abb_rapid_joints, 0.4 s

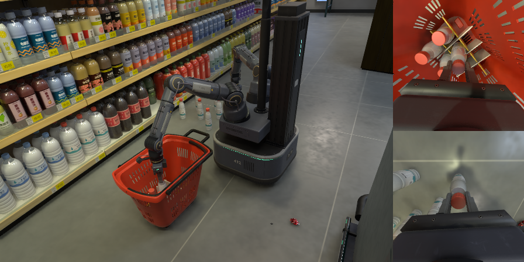R joints 29 69 -28 63 16 39 32, 471 -532 177, 0 -1 -100, -98 -18 0, 31. L joints 52 51 -38 76 33 44 -48, 207 683 261, -1 0 -100, 71 -71 0, 30. Torso joints 31. Base. Camera -654 1373 1198, 55 -65 -52, -79 -61 -8
T_ROB_R: MoveAbsJ [28.7,69.1,-27.9,62.5,15.9,38.7,32.0], vmax, fine, tool0;
T_ROB_R: g_MoveTo 31.4;
T_ROB_L: MoveAbsJ [51.6,51.0,-37.8,75.8,33.0,43.9,-48.4], vmax, fine, tool0;
T_ROB_L: g_MoveTo 30.2;
Set_torso [30.7];
Set_base [0.0,0.0,0.0];

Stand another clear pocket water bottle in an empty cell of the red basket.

T_ROB_R: MoveAbsJ [28.5,68.7,-28.0,63.0,15.8,38.8,32.1], vmax, fine, tool0;
T_ROB_R: g_MoveTo 23.8;
T_ROB_L: MoveAbsJ [54.2,54.9,-35.0,74.2,34.7,40.6,-49.7], vmax, fine, tool0;
T_ROB_L: g_MoveTo 42.2;
